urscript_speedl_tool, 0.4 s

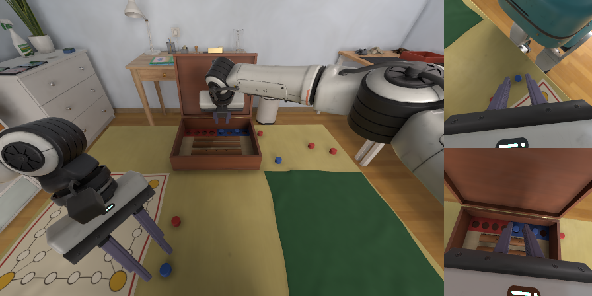R 0 345 547, 0 81 58, 100 -1 1, 28. L -127 371 95, 35 91 -24, -57 0 -82, 40. Base. Head 0 42. Camera 432, 0 67 74, 100 0 0

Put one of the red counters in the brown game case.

speedl(in_tool([0.028, 0.107, -0.051, 0.08, -0.01, -0.10]), a=5) # right
rq_move(191) # right
speedl(in_tool([0.000, 0.000, 0.000, 0.00, 0.00, 0.00]), a=5) # left
rq_move(176) # left
set_base([0.000, 0.000, 0.000])
set_head([0.00, 0.00])
